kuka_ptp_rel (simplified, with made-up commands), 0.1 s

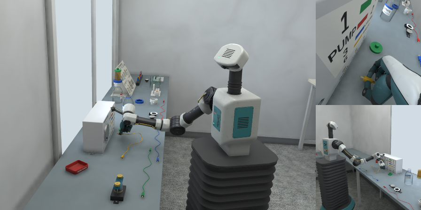R joints 26 36 75 4 -92 101, 480 -579 32, 29 9 -95, -29 -94 -17, 1, tips 17 34 107, 19 55 109, 6 46 62, -10 44 55, -23 42 50. Torso joints 318. Base. Camera 711 1336 896, -23 -92 -32, -97 22 5

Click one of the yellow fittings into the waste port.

PTP_REL {A1 1.54, A2 -0.65, A3 -2.16, A4 -1.08, A5 1.02, A6 -0.23}
GRIP(0.0)
SET_thumb({thumb_x 0.0, thumb_y 1.5, thumb_z -1.4})
SET_index({index_x -0.2, index_y -1.9, index_z -1.7})
SET_ring({ring_x 0.1, ring_y -1.1, ring_z 0.0})
